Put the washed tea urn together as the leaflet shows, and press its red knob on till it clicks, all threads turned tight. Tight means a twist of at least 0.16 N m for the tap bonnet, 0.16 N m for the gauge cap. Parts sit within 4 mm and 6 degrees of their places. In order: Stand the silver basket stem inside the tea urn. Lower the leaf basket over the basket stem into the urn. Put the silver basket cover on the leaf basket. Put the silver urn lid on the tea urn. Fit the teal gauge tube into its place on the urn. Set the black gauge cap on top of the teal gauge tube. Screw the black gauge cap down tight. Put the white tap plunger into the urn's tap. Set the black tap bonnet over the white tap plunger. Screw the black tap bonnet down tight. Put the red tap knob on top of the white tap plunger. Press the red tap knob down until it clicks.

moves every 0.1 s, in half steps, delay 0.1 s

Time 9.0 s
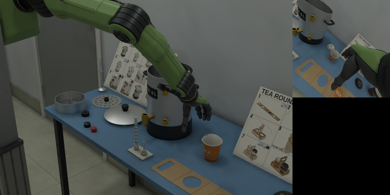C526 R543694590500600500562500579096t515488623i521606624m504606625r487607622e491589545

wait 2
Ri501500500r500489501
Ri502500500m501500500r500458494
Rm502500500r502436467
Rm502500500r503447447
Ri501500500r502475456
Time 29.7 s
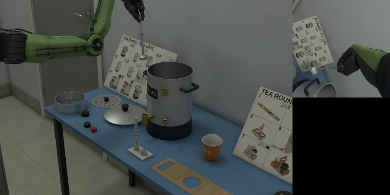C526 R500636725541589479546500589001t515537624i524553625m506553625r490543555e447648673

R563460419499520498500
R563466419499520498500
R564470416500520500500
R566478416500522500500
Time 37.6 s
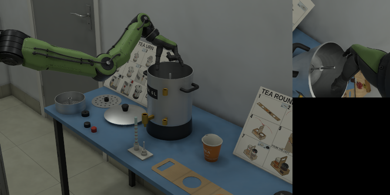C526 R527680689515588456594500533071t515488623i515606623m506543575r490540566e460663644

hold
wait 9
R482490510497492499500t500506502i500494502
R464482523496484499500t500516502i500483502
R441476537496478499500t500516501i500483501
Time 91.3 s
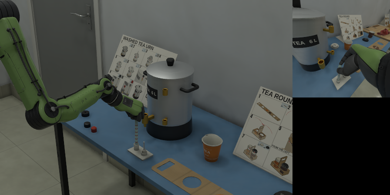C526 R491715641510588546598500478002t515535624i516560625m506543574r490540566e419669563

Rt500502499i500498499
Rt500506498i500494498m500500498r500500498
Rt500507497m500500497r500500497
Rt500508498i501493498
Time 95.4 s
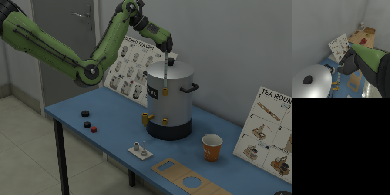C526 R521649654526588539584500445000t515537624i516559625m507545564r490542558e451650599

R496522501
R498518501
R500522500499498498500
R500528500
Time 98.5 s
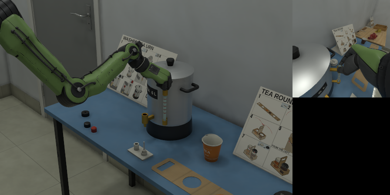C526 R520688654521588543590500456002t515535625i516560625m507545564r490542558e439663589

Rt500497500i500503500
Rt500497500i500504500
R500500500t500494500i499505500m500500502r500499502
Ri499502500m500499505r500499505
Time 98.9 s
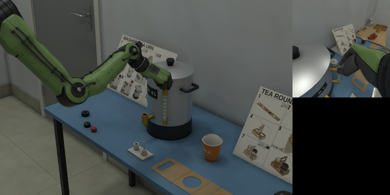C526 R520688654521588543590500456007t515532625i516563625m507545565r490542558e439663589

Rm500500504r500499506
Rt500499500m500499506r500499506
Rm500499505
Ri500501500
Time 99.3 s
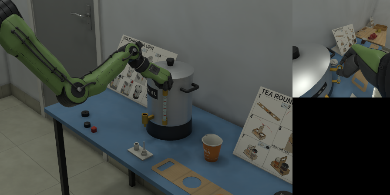C526 R520688654521588543590500456010t515529625i515564625m507543572r490540565e439663589

Ri500501500r500500501
Rm499500502
hold
Ri500499500
R497492497500502500500t500492500i500508500
R492478490500504500500t500488500i500511500
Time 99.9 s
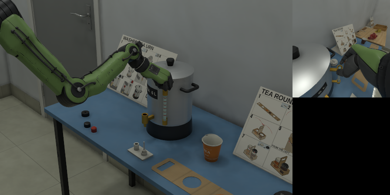C526 R520688653521588543590500456012t515528625i515566625m506543574r490540566e439663589

R489468487500508500500
R488464485500510500500t500494500
R488462483500510500500
R488462483500510500500
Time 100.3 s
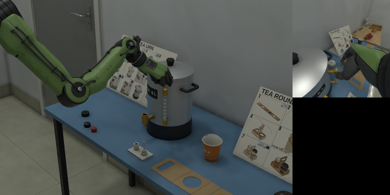C526 R518680650524588541586500450027t515517625i515576625m506543575r490540566e440661586

R487460486500510500500
R487460486500510500500
R485466482498510501500
R483478476498510501500
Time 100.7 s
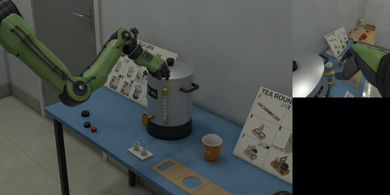C526 R514671646528588539582499442028t515517625i515576625m506543575r490540566e442659584

R475494483496502501500
R463510498492488501500
R453522512488476502500
R449526518486472503500
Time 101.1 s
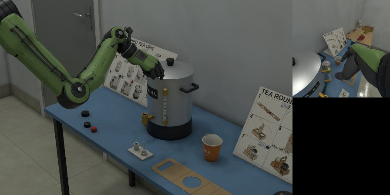C526 R506674645523591535587496452028t515517625i515576625m506543575r490540566e440661581

R453524518488474502500
R463520515492480501500
R478512510496488501500
R491506505498494501500
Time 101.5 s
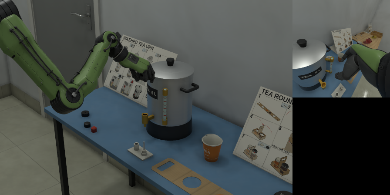C526 R499677647518593533593495463028t515517625i515576625m506543575r490540566e435664580

R497502503
hold
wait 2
B500500501
B500500510
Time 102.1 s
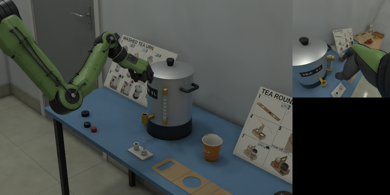C526 R499678648518593533593495464028t515517625i515576625m506543575r490540566e435665580

B500500528
B500500545
R499498504 B500500554
B500500553
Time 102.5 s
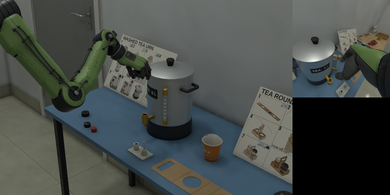C526 R494678663514593535596495473028t515517625i515576625m506543575r490540566e437665591

B500500543
R499500498 B500500526
hold
R501500496
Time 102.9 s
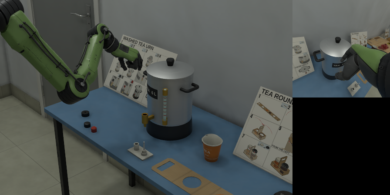C526 R486677680511593536599495484028t515517625i515576625m506543575r490540566e438665600

hold
hold
R499500503
hold
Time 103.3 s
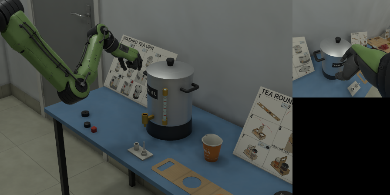C526 R487677679511593536599495484028t515517625i515576625m506543575r490540566e438665599

hold
hold
R487512505497490499500
R474526509494480500500
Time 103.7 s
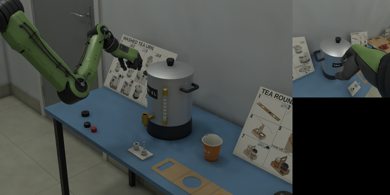C526 R485679679509593535599494489028t515517625i515576625m506543575r490540566e437665599

R462538511489472499500
R455546516489468499500
R451550517489466499500
R449550518489464498500
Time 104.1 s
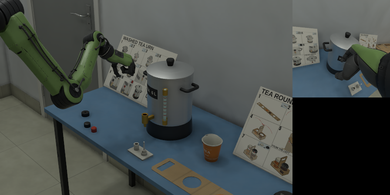C526 R476688682503596529599494510028t515517625i515576625m506543575r490540566e430670598

R449550518489464498500
R446552516489464498500
R445554517489464498500
R445554517489464498500
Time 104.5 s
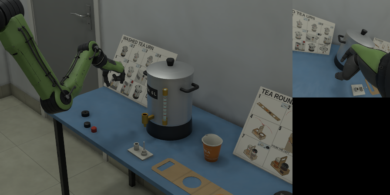C526 R465700685498598520592494538028t515517625i515576625m506543575r490540566e420675598

R445554517490464497500
R443556518490464497500
R441558518490466497500
R441560518490466495500
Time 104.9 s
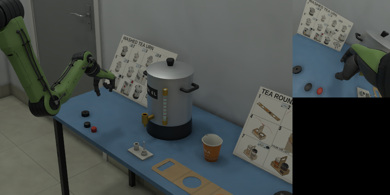C526 R453712688496599512579496561028t515517625i515576625m506543575r490540566e409679599

R440562517490464495500
R440566517490464495500
R443572518492466494500
R446574516492470496500
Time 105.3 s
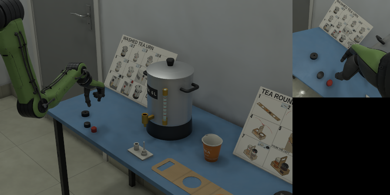C526 R440727692499600503559498580028t515517625i515576625m506543575r490540566e398681603

R462564511495480498500
R477546508497488499500
R491524503
R496508501
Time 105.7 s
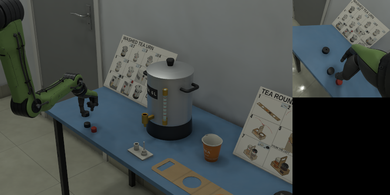C526 R435737693500600500550500586028t515517625i515576625m506543575r490540566e394682605

R498500501500500500500
hold
R500502500
R498518501
R496536501500498500500
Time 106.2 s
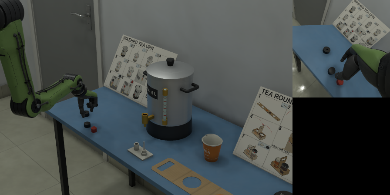C526 R435738693500600500550500586028t515517625i515576625m506543575r490540566e393682605

R497542503
R497542503500498500500
R497536503
R496530501500498500500
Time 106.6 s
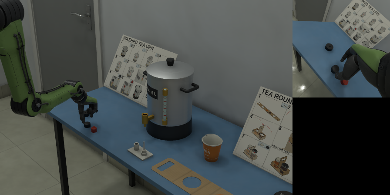C526 R434747694500600500549500587028t515517625i515576625m506543575r490540566e393681608

R496526501
R498522501
R498512501
hold
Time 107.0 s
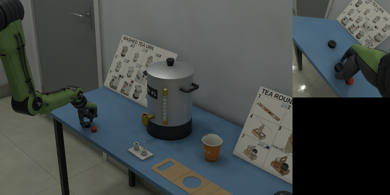C526 R433752694500600500548500588028t515517625i515576625m506543575r490540566e393681609

R500500500
hold
Rt501507500i500496500
Ri500495500
Rt500507500i500495500
Rt500505500i500495500
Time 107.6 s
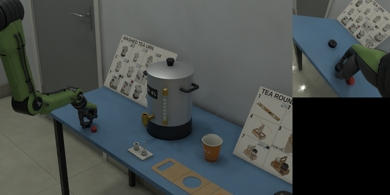C526 R433753694500600500548500588020t515523625i515573625m506543574r490540566e394681609

Rt500505500i500495500
Rt500505500i500495500
Rt500505500i500495500
Rt500502499i500497499
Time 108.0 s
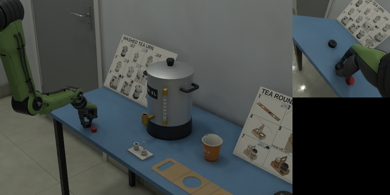C526 R433753694500600500548500588014t515527625i515569626m506543574r490540566e394681609

Rt500506498i500493498m500501498r500500499
Rt501510497i501489497m501500497r500500497
Rt501512497i501489497
Rm500500497r500500497
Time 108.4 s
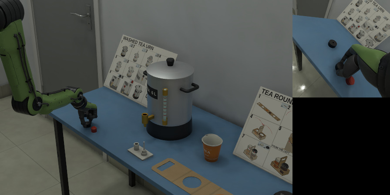C526 R433753694500600500548500588012t515528624i515567625m507543572r490540563e394681609

Rm500500497r500500497
Rt501512497m500500497
Rm500500497r500500497
hold
Rm500500497r500501497
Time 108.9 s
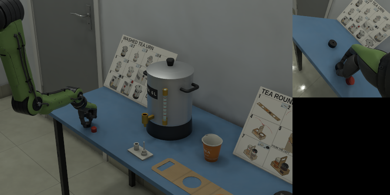C526 R433753694500600500548500588012t515528624i515567625m507543568r490540559e394681609

hold
Rm500500497r500501498
R499500503
Rm500501498r500501499
